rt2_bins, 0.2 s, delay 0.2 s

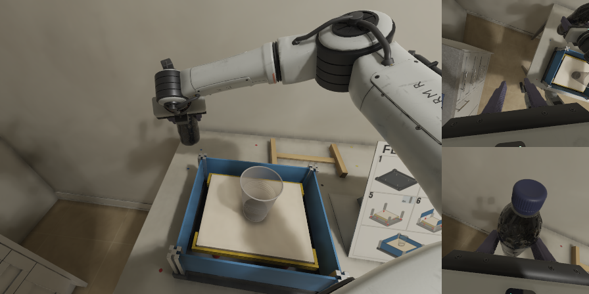R 687 -137 976, 64 -21 -74, -26 -97 5, 68. L 502 198 1229, 1 0 -100, -8 -100 0, 50. Base. Head -23 43. Camera 147 -32 1348, 67 -28 -68, -39 -92 0

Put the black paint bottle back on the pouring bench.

0 137 93 112 128 125 93 133 128 128 128 128 128 128 156 128 128 128 128 128
